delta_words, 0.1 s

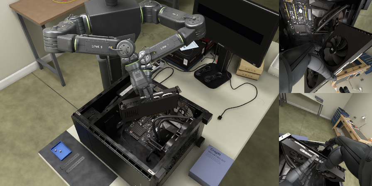R 14 728 682, 21 97 7, 31 0 -95, 60, tips 13 3 105, 20 75 106, 5 75 106, -8 34 55, -17 33 50. L 33 804 701, 9 0 -100, -1 -100 0, 81, tips 12 7 104, 17 -100 97, 3 -98 101, -11 -98 98, -24 -91 83. Base. Camera 1169, -2 73 68, 100 2 0

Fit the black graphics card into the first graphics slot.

R left 1 up 1 away 1 tipaway 0 close 1t500500500i500500500m500500500r500500500l500500500 L left 1 up 2 away 1 tipaway 0 close 2t498476503i500515506m500516503r500513504l500500500 B490474557
